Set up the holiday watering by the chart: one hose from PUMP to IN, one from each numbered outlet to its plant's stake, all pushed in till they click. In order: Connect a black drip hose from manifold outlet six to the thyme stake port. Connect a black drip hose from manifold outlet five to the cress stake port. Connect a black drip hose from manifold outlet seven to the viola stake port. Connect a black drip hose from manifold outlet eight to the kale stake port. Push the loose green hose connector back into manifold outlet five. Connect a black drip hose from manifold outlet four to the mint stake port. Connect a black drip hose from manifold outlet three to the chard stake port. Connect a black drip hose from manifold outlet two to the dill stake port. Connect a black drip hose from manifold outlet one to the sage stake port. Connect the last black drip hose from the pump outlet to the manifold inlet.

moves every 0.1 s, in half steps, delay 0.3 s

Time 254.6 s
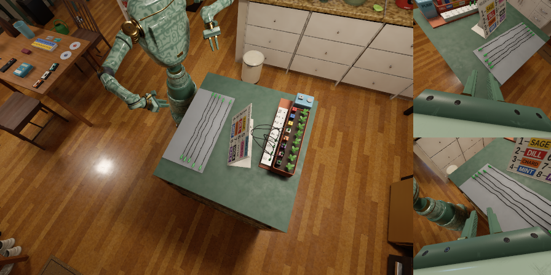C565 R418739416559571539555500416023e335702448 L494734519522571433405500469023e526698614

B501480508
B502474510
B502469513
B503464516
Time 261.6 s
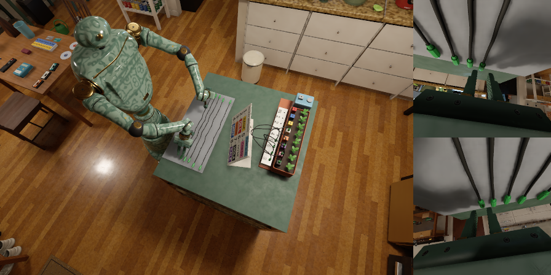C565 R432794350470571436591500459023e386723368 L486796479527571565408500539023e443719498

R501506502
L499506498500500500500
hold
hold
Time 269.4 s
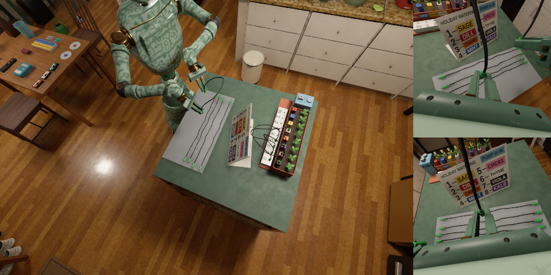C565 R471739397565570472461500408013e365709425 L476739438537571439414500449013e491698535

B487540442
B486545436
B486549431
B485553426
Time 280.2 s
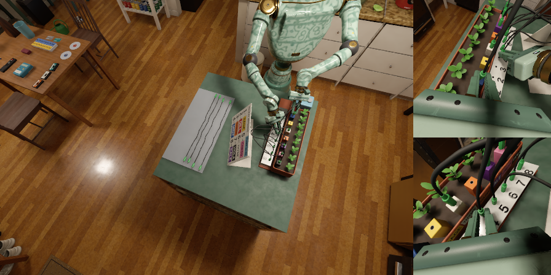C565 R588786383527571435407500462013e548729485 L615769409484571431403500522013e685714480

hold
L501498502
hold
hold
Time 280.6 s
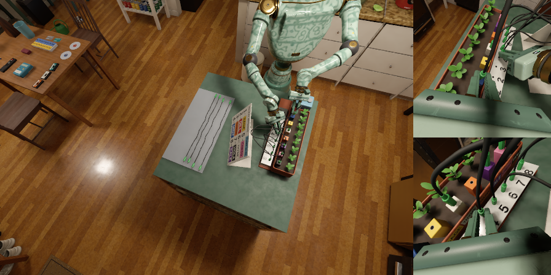C565 R588786383527571435407500462013e548729485 L615769410484571431403500522013e686714480

hold
L501502502
L501506502
L503508500
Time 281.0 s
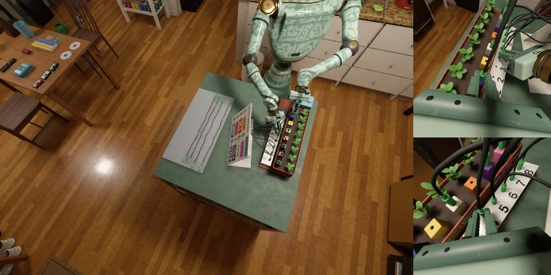C565 R588786383527571435407500462013e548729485 L615769410484571431403500522013e686714480

L500508500
L501510502
L500510503
L501510502
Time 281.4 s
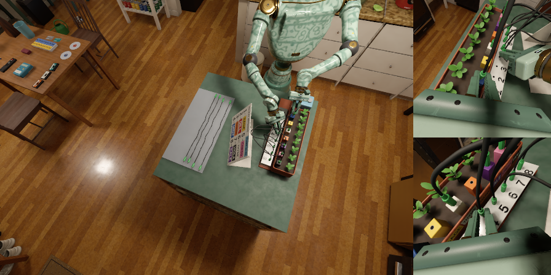C565 R588786383527571435407500462013e548729485 L615770410484571431403500522013e686715480

L500510500
L500512500
L501514502
L501516502
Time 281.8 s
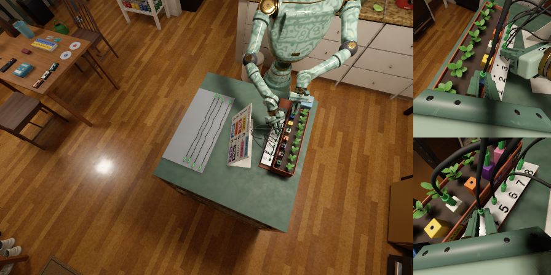C565 R588786383527571435407500462013e548729485 L615772410484571431403500522013e685716481

L501520502
L501524502
L501526502
L501526502
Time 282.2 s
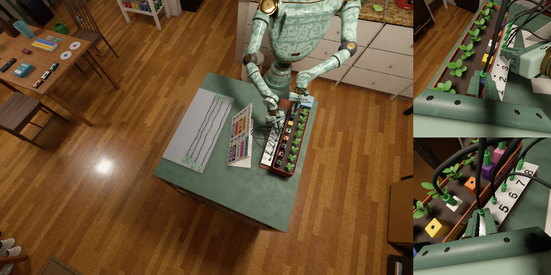C565 R588786383527571435407500462013e548729485 L615773410484570430403500522013e685717481

L502500499502500499500
hold
hold
L503502500500500500500
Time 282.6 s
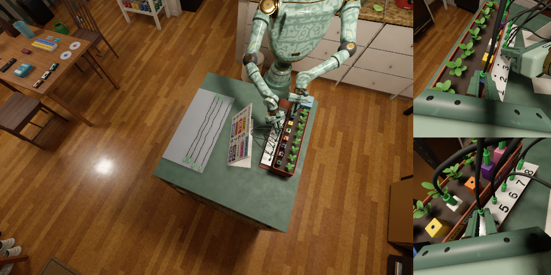C565 R588786383527571435407500462013e548729485 L615774410484569429403500522013e685718482

hold
hold
L503502500503500500500
R501504502
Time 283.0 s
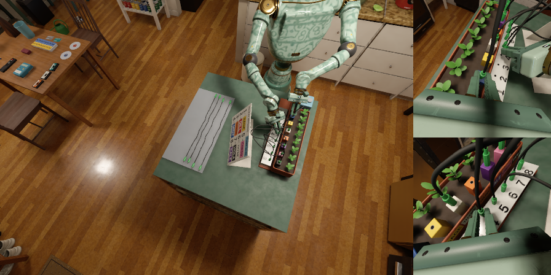C565 R588786383527571435407500462013e548729485 L615774410484570430403500523013e685718481

R500508503 L503502500502500499500
R498510501
R500508500
R503508500
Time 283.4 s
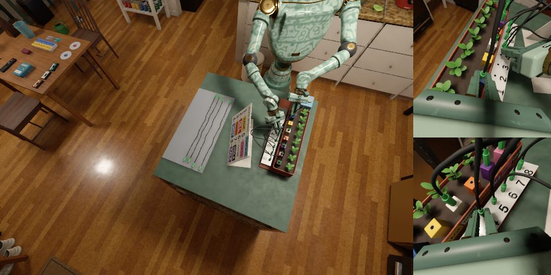C565 R588786383527571435407500462013e548729485 L615774410483570431403499523013e685718481

R501510502
R501512502
R500512500
R501514502
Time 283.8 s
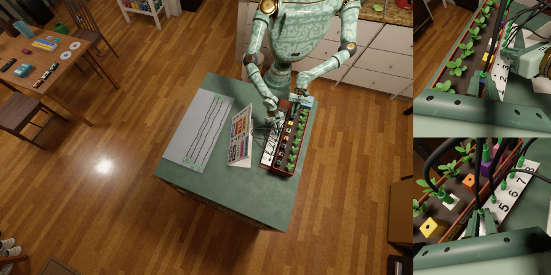C565 R588788383527571435407500462013e549729485 L615774410483570431403500523013e685718481

R501516502
R501520502
R501522502
R501524502
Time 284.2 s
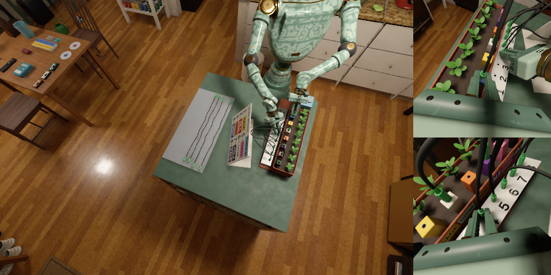C565 R587790383527570434407500462013e550730485 L615774410483570431403500523013e685718481

R500528503
R500526503
R500530503
R500502497500500500500 L500502497500500500500
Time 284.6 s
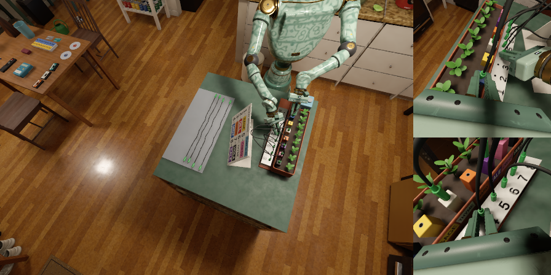C565 R587791383527570434407500462013e551731485 L615774410484570430403500523013e685718481

R500502500504500502500
hold
hold
hold
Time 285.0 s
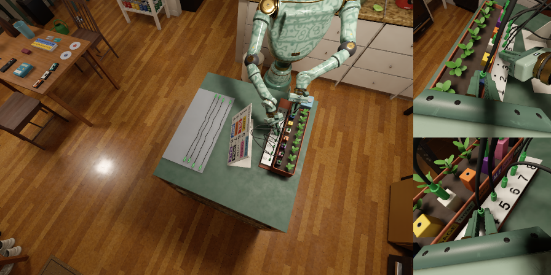C565 R587791383527569433407500462013e551731485 L615774410483570430403500523013e685718482

hold
R500500500500500500500 L500500500
hold
hold
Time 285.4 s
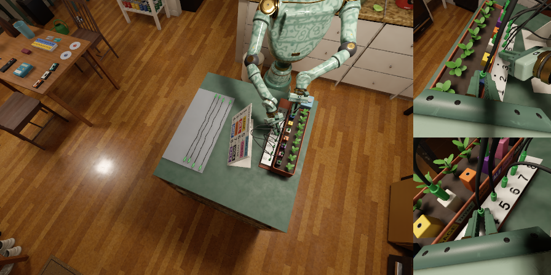C565 R588791383527570434407500462013e551731485 L615774410483570430403499523013e685718481

hold
hold
R500500500500500500510 L500500500500500500510
hold
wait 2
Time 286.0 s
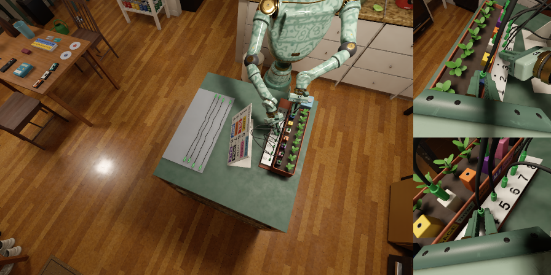C565 R588791383527570434407500462013e551731485 L615774410483570430403500523013e685718481

R500498500
hold
R500496503 L500496500
R499490508503500500500 L501492502
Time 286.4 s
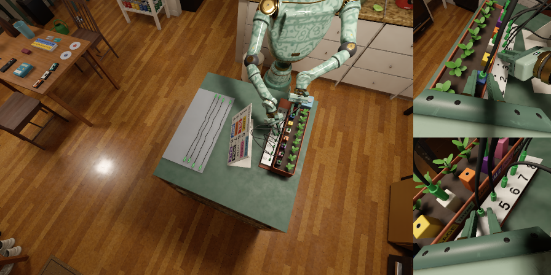C565 R587792383527570434407500462023e551731485 L615775409483570430403500523023e685718481

R496478515 L502484506
R496460518 L504476512
R495442516 L503464515
R495422514 L504450512
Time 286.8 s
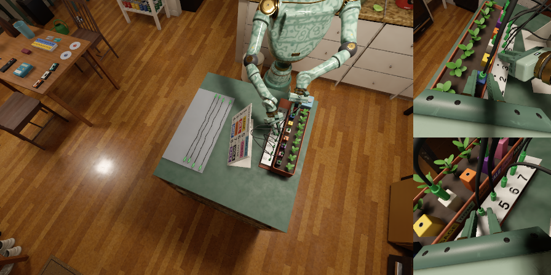C565 R587791384527570434407500462023e550731485 L615774409483570430403500523023e686717481

R495406511 L502438509
R495398511 L502430506e513462488
R495396514503500500500 L502424509e513456488
R493394518 L502424513e513458491
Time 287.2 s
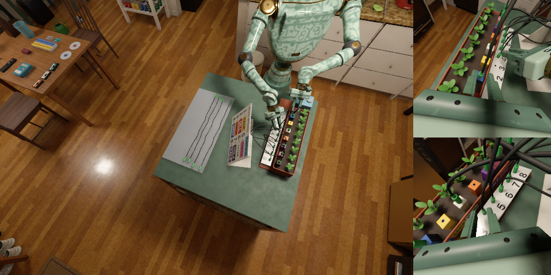C565 R586777387527570434407500463023e541728487 L616765412483570430403500523023e689715480

R494394519 L503426515e515462494
R494400519500498500500 L505428516e512462493
R495416514 L505440516
R496440508 L504456512
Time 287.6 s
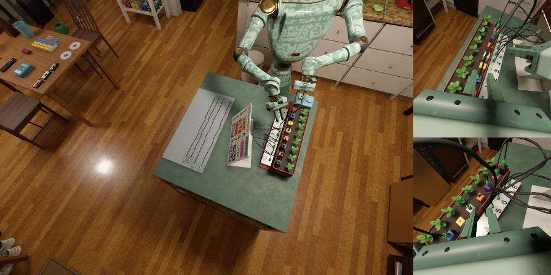C565 R585755390526571434407500463023e533719487 L616749414483570430403499523023e693706478

R499464506 L502476506
L500490503
hold
hold
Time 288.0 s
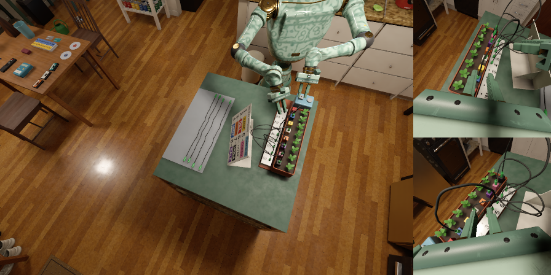C565 R584740392527571434407500462023e529712488 L617739417483570430403499523023e695700477

L501498502
B500499499
B500496496
R498498501 B499491491
B498485486
